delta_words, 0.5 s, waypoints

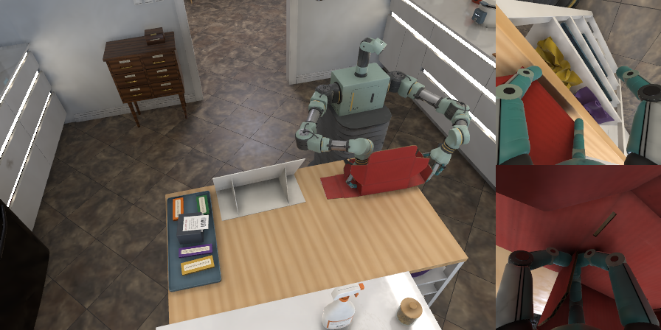R 454 1365 1118, 3 98 -21, 99 0 14, 4, tips 0 -19 129, 4 -3 132, -5 -3 133. L 796 1341 1180, -37 93 -4, 92 37 10, 124, tips 0 71 147, 60 -34 148, -62 -34 147. Base. Camera 1370, -6 72 69, 100 8 0

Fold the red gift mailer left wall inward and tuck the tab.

R left 1 down 14 tipaway 1 open 15t500513493i475491477m526491476 L left 34 up 38 away 40 tipaway 0 open 4i503493497m502495500 B499500500
